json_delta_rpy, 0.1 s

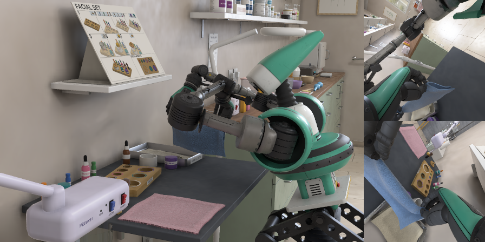R 582 -184 967, 34 -11 -93, 7 99 -9, 0, tips 16 47 121, 20 63 125, 3 59 125, -13 57 121, -27 59 109. L 390 -145 966, 34 -10 -94, 8 99 -8, 0, tips 15 -57 119, 22 -70 125, 4 -69 124, -12 -67 122, -28 -69 109. Base. Camera -156 1713 1343, 35 -92 -18, -93 -36 2

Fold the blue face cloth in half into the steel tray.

{"base": {"forward": 8.8, "left": -15.4, "turn_left": -0.1}}
